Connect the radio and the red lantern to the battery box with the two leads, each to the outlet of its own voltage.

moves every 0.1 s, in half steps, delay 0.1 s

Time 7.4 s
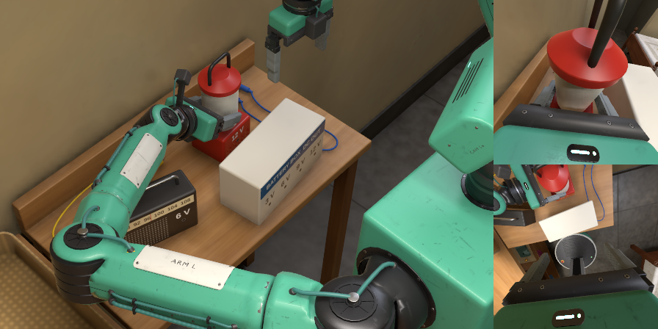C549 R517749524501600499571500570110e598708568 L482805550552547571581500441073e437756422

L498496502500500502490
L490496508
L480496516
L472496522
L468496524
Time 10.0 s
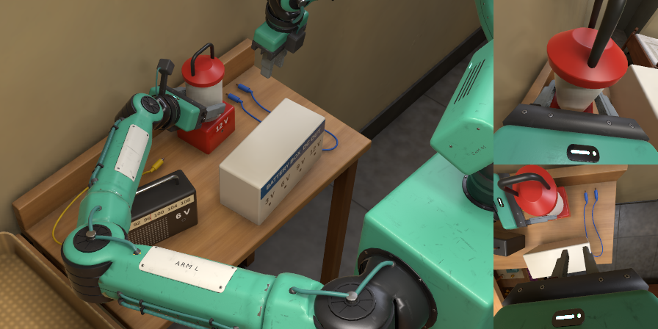C549 R506778551487599509560501580029e601724573 L473805556553547570580499440073e440762427

R468574568508490512500
R466574568508490512500
R464574568508488510500
R462572566508488512500
R460570562508490512500
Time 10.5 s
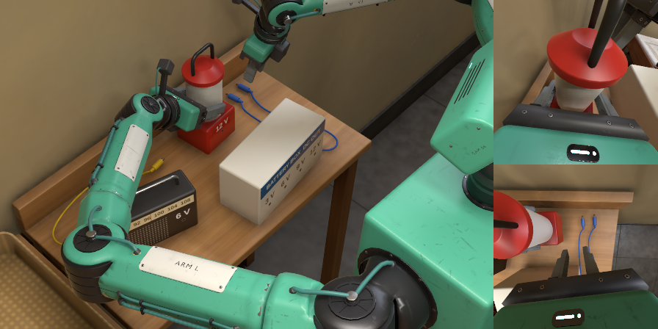C549 R498798569477596513550500586029e602737575 L473805556553547570580499440073e440762427

R462562554506492510500e482536498
R466552544504492510500e480526498
R474536530504494508500e482522496
R484522518
R492508508502498502500
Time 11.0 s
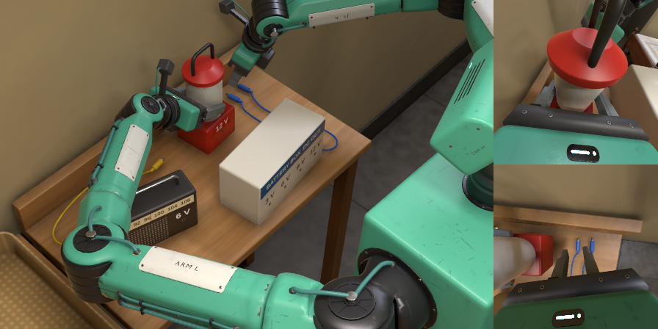C549 R489813581469594515544500590029e598745575 L473805556553547570580499440073e440762427

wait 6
R500498498
hold
hold
hold
R500510500
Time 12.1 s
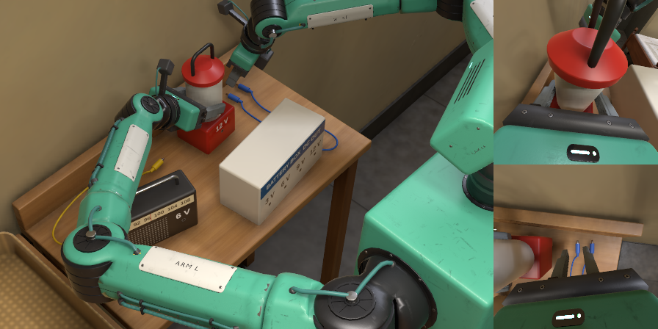C549 R489813581468593516544500590029e598746575 L473805556554547570580499440073e440762427

R500522500
R500542500
R500558500
R500560500
R500548500
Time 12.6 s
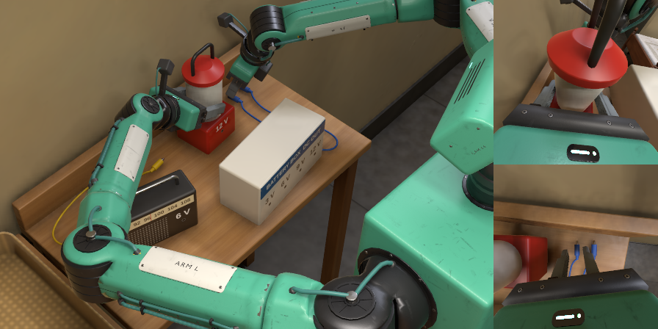C549 R489823582468593516544500590029e597750574 L473805556554547570580499440073e440762427

R500528500
R502514500
hold
hold
hold
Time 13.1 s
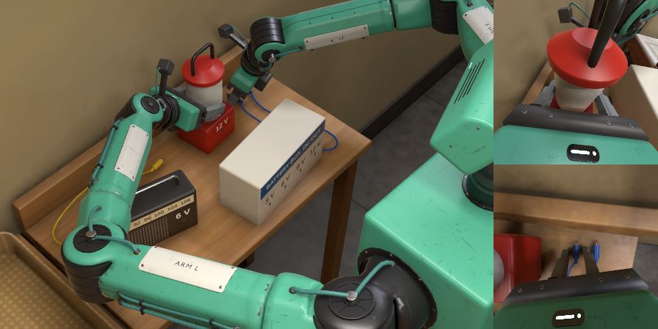C549 R489829582468593516544500590029e596754574 L473805556554547570580499440073e440762427

R500502500
R500504500
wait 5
R500504500500500500472
hold
hold
hold
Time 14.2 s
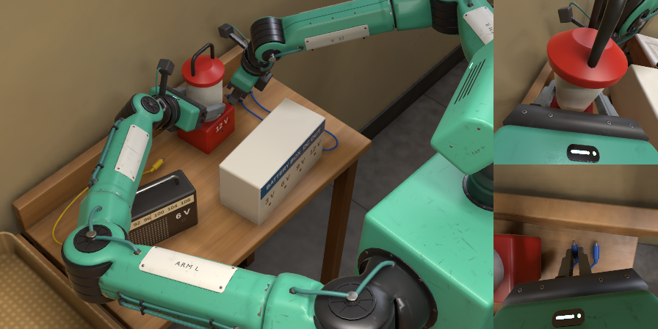C549 R489829582467593516543500590011e596754574 L473805556553547570580499440073e440762427

R500500500
R500494500
R502482496
R504466492
R510454482500504500500
R514444470500506500500
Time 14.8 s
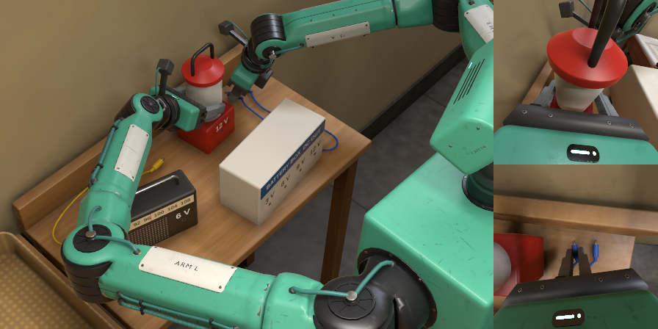C549 R489826581468593516544500590011e597752574 L473805556554547570580499440073e440762427

R518440456500508500500
R524442442498512500500
R524450430498514500500
R520462424500514498500e492470498
R514476426500514498500
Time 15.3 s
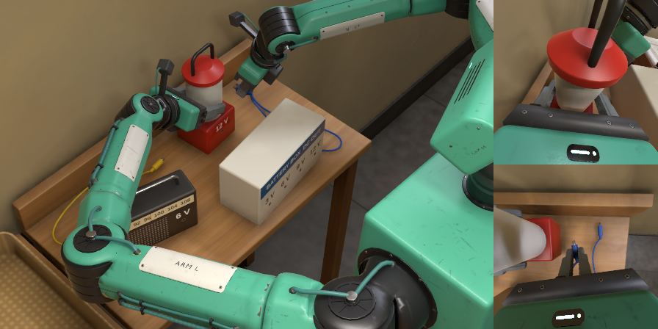C549 R494811568469593518552501586011e601745575 L473805556554547570580499440073e440762427

R508488434500512500500
R504498448500510500500
R502502464
R500502478498502500500
hold
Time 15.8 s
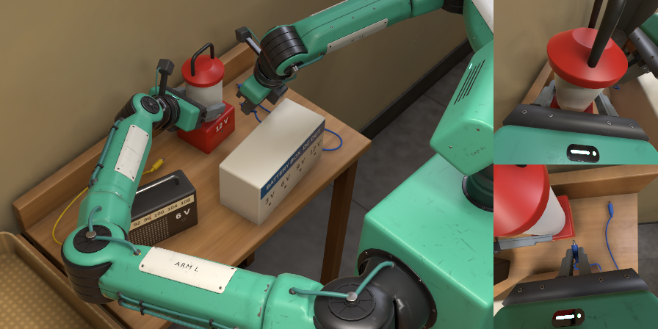C549 R496808553471593522560500580011e597741574 L473805556554547570580499440073e440762427

hold
R500500500
hold
hold
R498504498
R494510494
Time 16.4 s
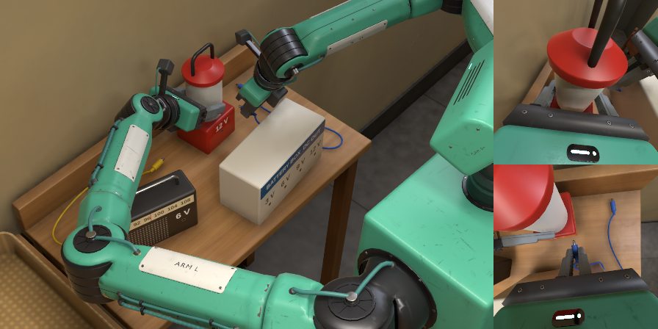C549 R496808552471593521560501580011e597742574 L473805556554547570580499440073e440762427

R488518488
R482526484
R478534480502500500500
R476536478
R478532482
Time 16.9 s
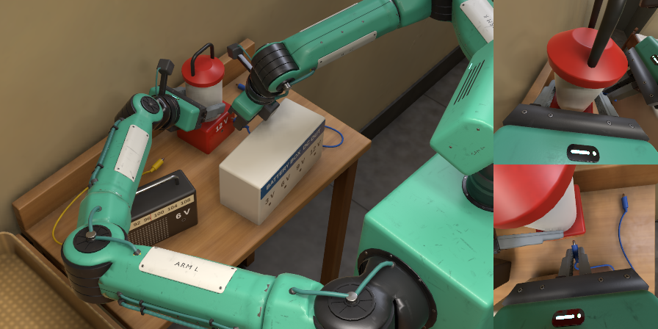C549 R492815548471593522560500580011e591745573 L473805556554547570580499440073e440762427

R484528484500500502500
R488520488
R492512494
R496506498
hold
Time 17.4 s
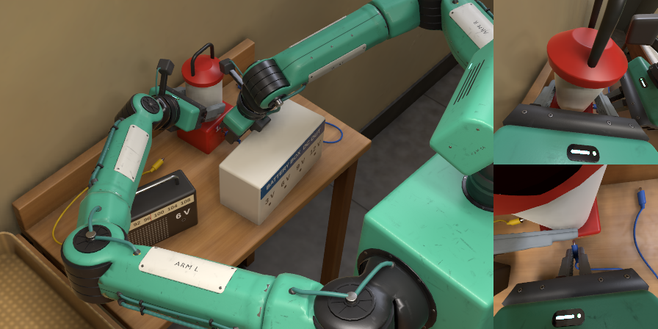C549 R488821545471593522560500580011e586749571 L473805556554547570580499440073e440762427

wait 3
R500498500
R498496502
R496498504
R496498504
R496500504
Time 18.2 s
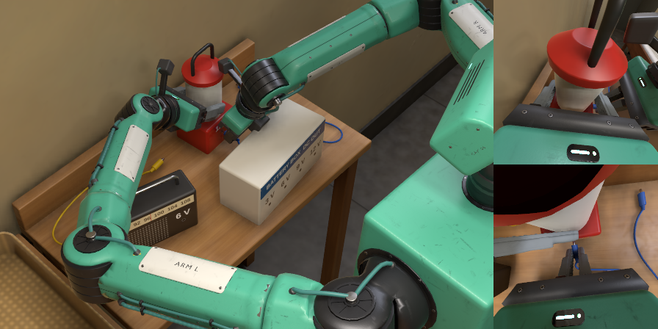C549 R487821545471593522560500580011e586749571 L473805556553547570580500440073e440762427

R494500504
R492500504
R492500506 L496504502
hold
R494500504
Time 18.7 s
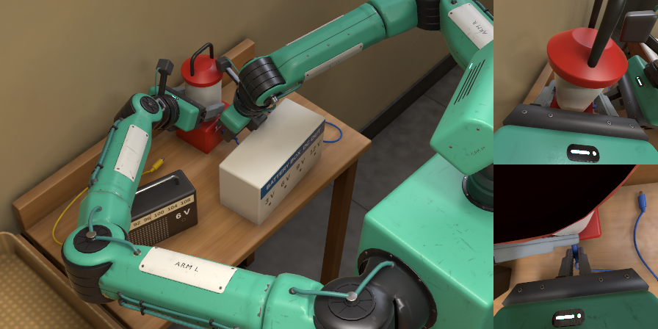C549 R486821546471593522560500580011e585749571 L473805556553547571580500440073e440762427

hold
hold
R492500506
R488500510
R486500510
R486500512
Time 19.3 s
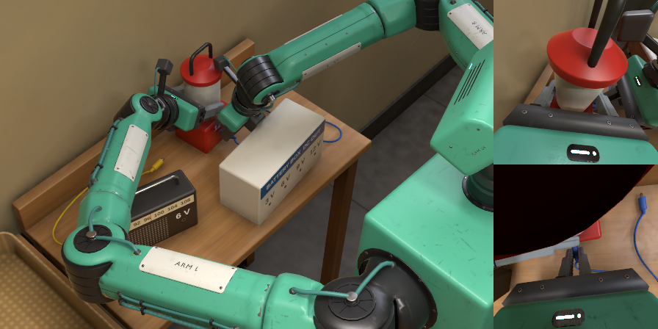C549 R485821547471593521560500580011e584749570 L472805557553547571580500441073e440762427

R486500510
R486500510
hold
R490500510
hold
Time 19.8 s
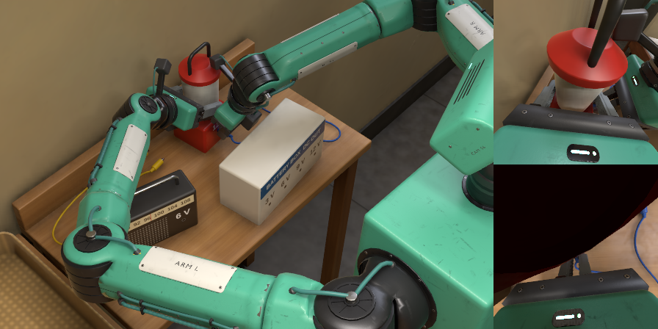C549 R484821548472594521560500580011e583749570 L471805557552547572581500441073e440762427

hold
hold
R496500506
R500500502
R502500500
R506500498
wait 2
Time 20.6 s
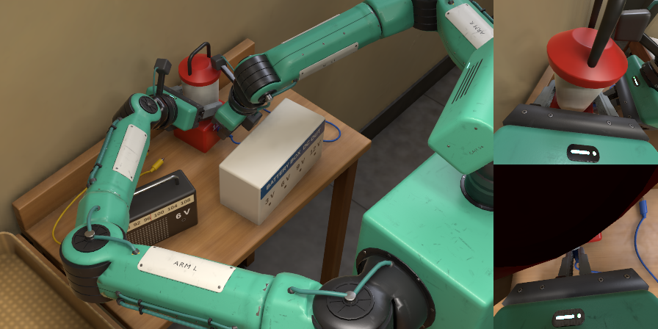C549 R484821548470593522560500580011e584749570 L471805557552547572581500441073e440762427

hold
R504498498500500498511 L510502494500502500523
R502498500 L514498492
hold
L504496496500502500500
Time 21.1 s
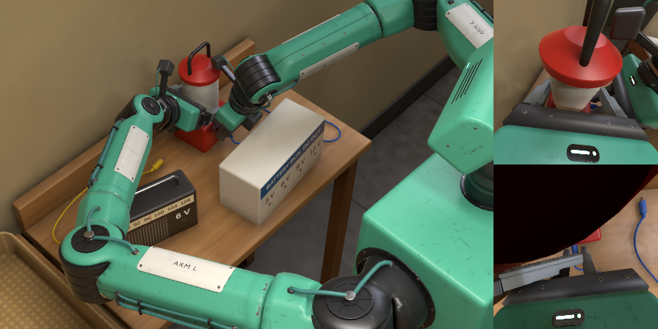C549 R484821548471593522560500580022e584749570 L473805556552547571581500441096e440762426

hold
hold
hold
hold
R504492496 L494498502500502500500
R506484496 L488498506500502500460
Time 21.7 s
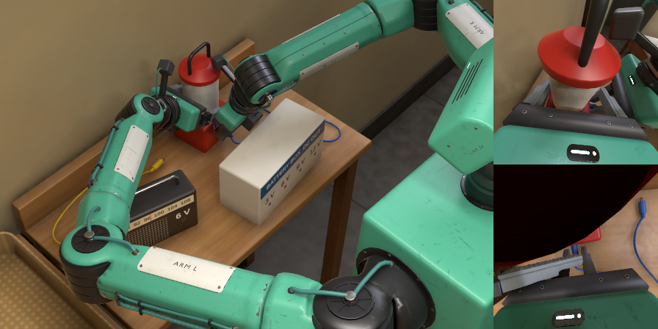C549 R484821548471593522560500580022e584749570 L473805556553547571580500440096e440762426

R512472494 L490496504500502500460
R522462496 L498496500500502500460
R532462504 L500496500500500500460
R540470520498500498500 L500496500500500500490
R546488546 L500496500500500500490
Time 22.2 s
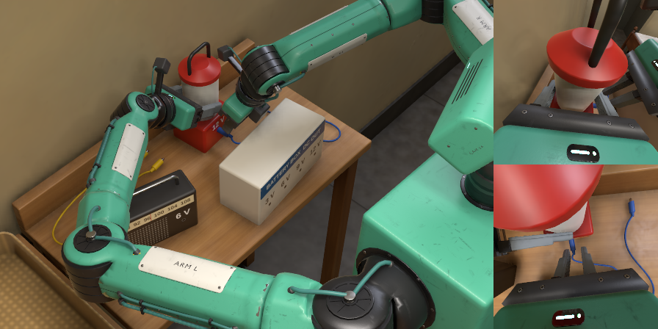C549 R488813548471593522560500580022e588745572 L471805557554547570579500439073e440763428

R544500568498498498506 L500496500500498500490
R532506584498498496500 L504496498
R516506594498498496500 L508496494
R502504598498500496500 L514496490
R492500596498500498500 L520496486e498492498
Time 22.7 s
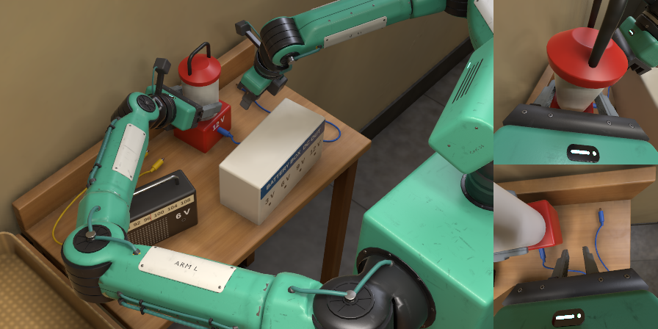C549 R497813569474594519559500581028e602745576 L472805557553547571580500440073e440762426

R488498586498500498500 L518496486
R488498572
R490498550 L504498494
R492498530 L504498496500502500523
R496496512
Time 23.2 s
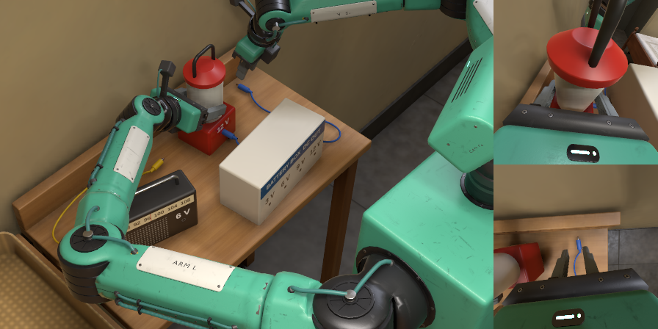C549 R494814588475595518559500581028e600746575 L474805555553547571580500440073e439761426

R500496502500500500500
hold
L500498498
hold
hold
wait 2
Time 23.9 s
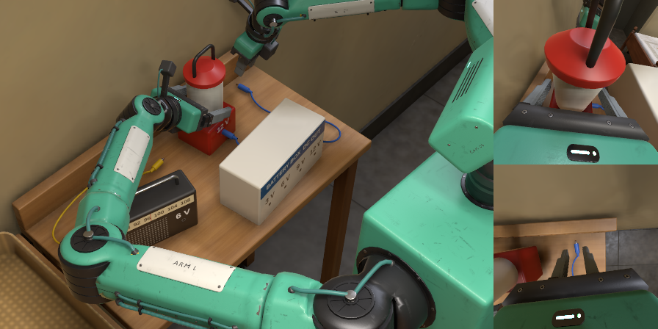C549 R494814590475595518559500581028e600746575 L474805555554547570579500439096e439761426

hold
L500498496
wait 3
R502508498
R502522496
R502542496500502500500
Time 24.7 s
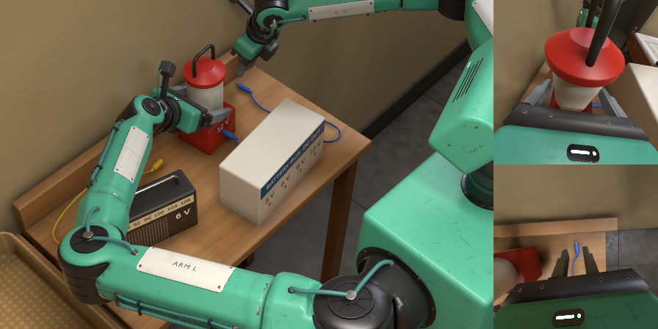C549 R494815590475595518559500581028e600746575 L474805555554547570579500439096e439761426

R502556496500504500500
R502556498500504500500
R502546498
R502528498
R502514498
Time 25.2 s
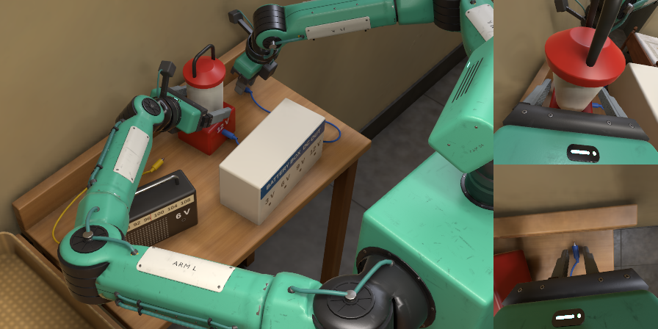C549 R494828590476595518561500579028e598753574 L474805555554547570579500439096e439761426

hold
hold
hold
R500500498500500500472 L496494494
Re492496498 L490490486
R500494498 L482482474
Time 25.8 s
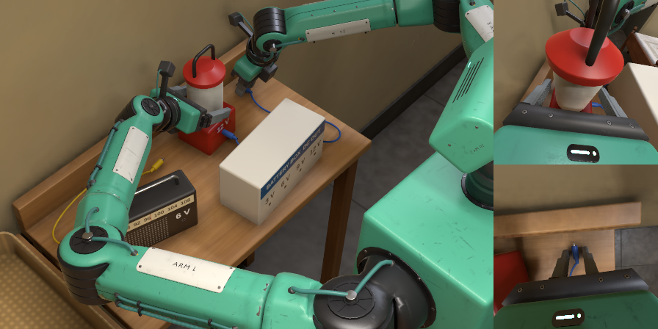C549 R495829590476595519561500579016e598754574 L473804554554547570579500439096e439761425

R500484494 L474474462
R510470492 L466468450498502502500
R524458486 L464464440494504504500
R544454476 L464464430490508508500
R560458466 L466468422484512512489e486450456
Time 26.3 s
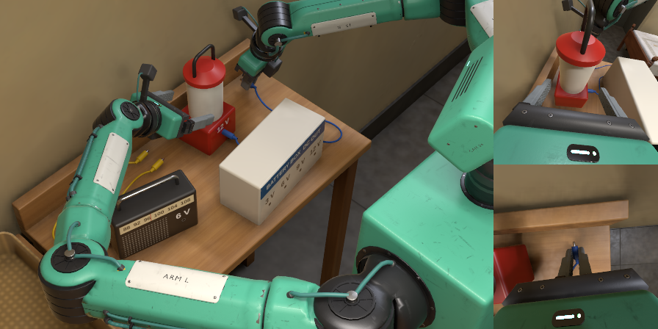C549 R497823588475595519561500579012e601750575 L465797542554550568578500438096e435756415

R576466458 L466470416480514518500e486438458
R586474452500498498500 L466472410476516522500e490440462
R590484446 L466478408474518522500e496446462
R588482444e574488500 L466478408476518524500e498442466
R590492438 L464488406476518526500
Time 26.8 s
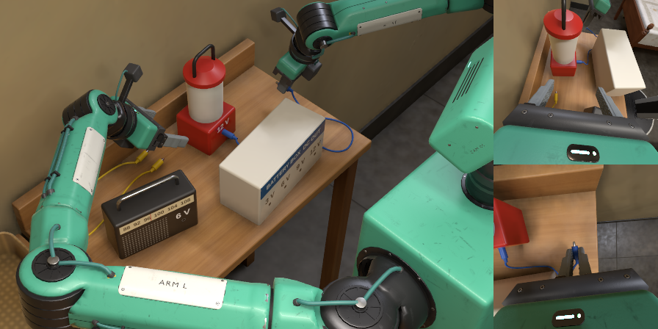C549 R518816575475595519560500580011e620745577 L456790519551571549569500428085e432741401

R586488434 L464486408478518526500
R582498428 L462498406478518526500
R574500424498498498500 L462504410478518528500
R560504418 L466506420480516526500e504470470
R544508412 L472506432484512522500
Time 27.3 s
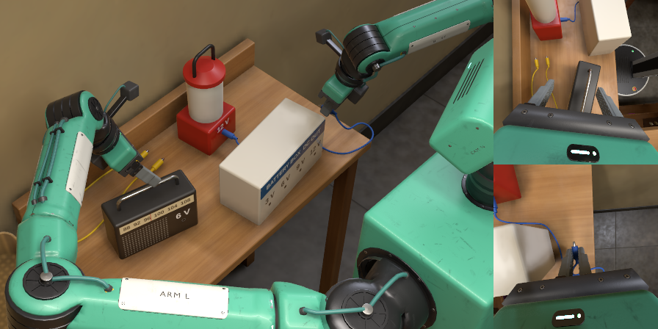C549 R540814557476595518560500580011e639745575 L446789494538589526557500418085e432731389

R524514408e472506504 L478504450490508516500
R502518406500498500500 L486504470494506510500
R484520416 L494502486496504506500
R474520430500498502500
R476514452 L502498498
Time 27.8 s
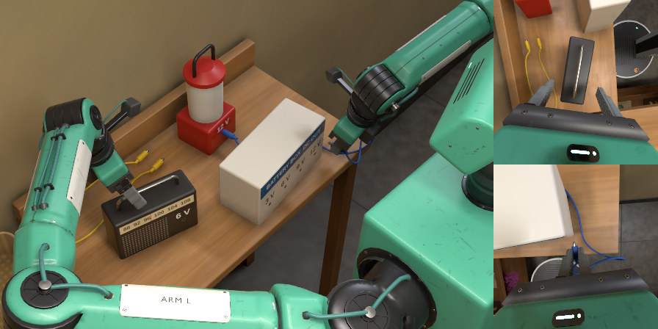C549 R542819534476595518559500581011e631748577 L442790485529594518552500415085e433727384

R482508472
R492502486
hold
hold
hold
hold
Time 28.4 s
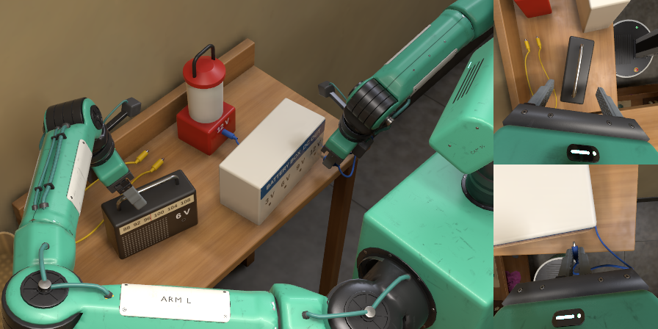C549 R538821528475595518559500581011e621750577 L442790485529594518552500415085e433727384

hold
hold
R502500502
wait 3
R496500500
R490500504502500502500
R490500506
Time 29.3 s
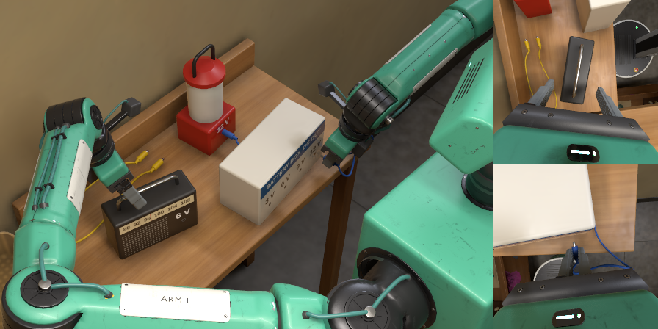C549 R538821529475595518559500581011e621750577 L442790485529594518552500415085e433727384

R492500506
R494498504
R496498502
R494498504
R492498506
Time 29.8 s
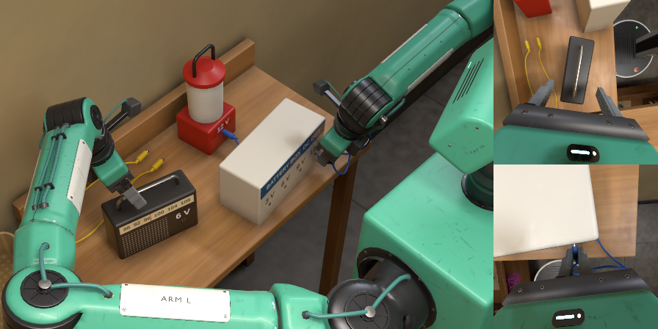C549 R535821530474595519559500581011e620751577 L442790485529594518552500415085e433727384

R490498508500500500500
R488500512
R484500514
R482500516
hold
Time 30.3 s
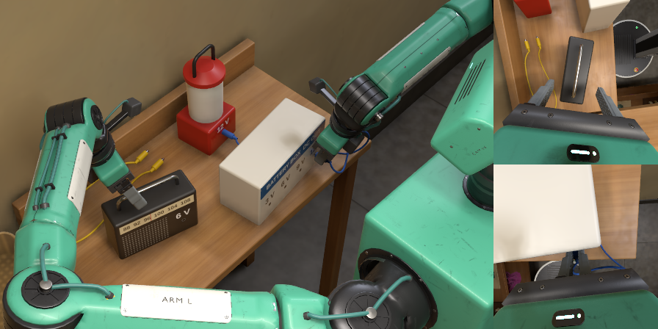C549 R534821531475595517558500581011e619750577 L442790485529594518552500415085e433727384

hold
hold
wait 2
R494502508
R500502504
R502502502
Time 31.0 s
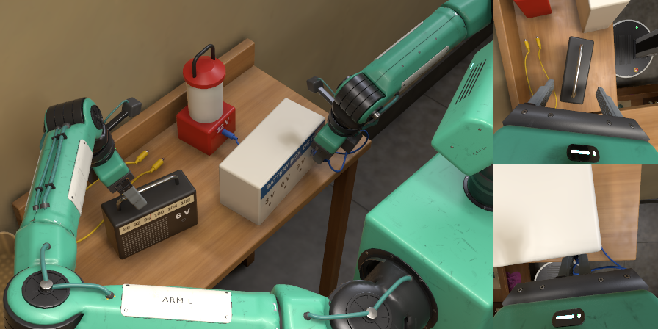C549 R533821531475595517558500581011e619750577 L442790485529594518552500415085e433727384

R506502500
hold
hold
hold
R504500500500500500511
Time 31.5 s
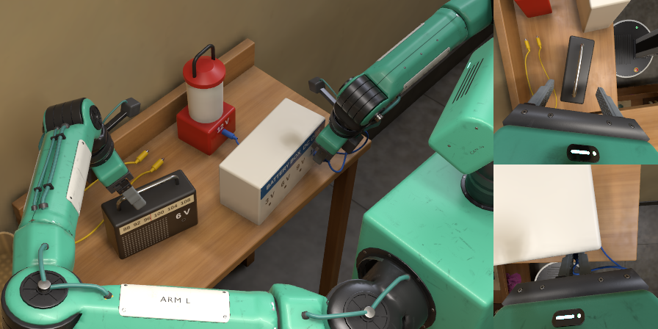C549 R533821531474595518558500581011e619751577 L442790485529594518552500415085e433727384

hold
hold
hold
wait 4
R504492498
R506482496
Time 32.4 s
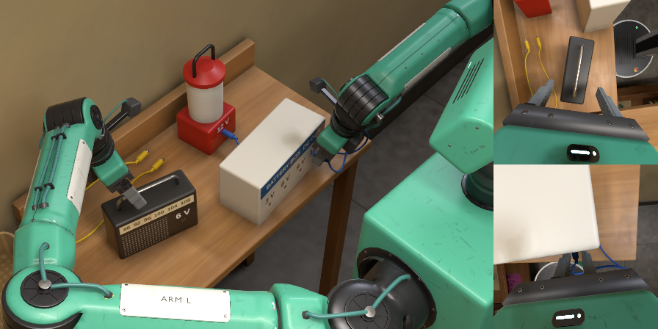C549 R534821531474595518558500581022e620751577 L442790485529594518552500415085e433727384

R510466492500502500500e500478500
R512454488500504500500 L504500500
R510440482500510498500
R504434478500516498500
R492432474500524500500
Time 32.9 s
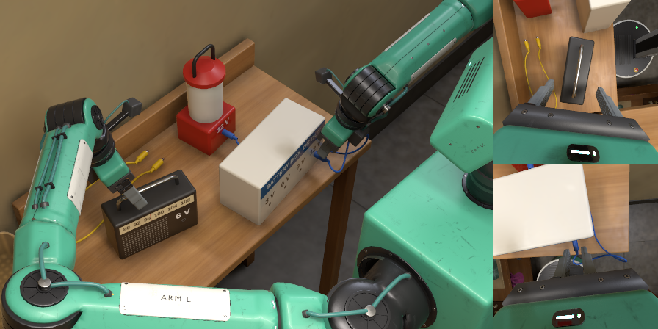C549 R536811529475595519561500579022e620745577 L442791485529594518552500415085e433727384

R482438474498530500506
R470448482498534498500e430466490
R456456490500536498500
R446466496500536500500
R438476504498538500500
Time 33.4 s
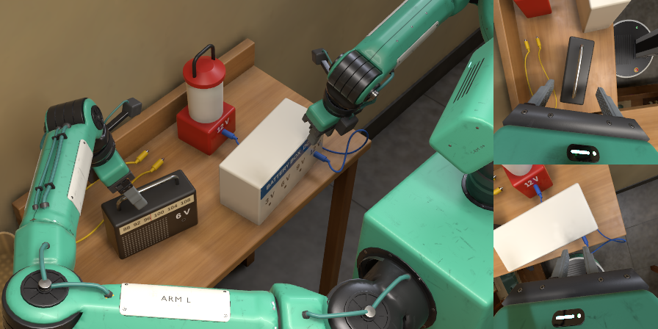C549 R529796524482595524581500559028e604736576 L442791485529594518552500415085e433727384

R430484510498538500500
R424490512500536500500
R422494514500536500500
R420498516500536500500
R418504518500536500500
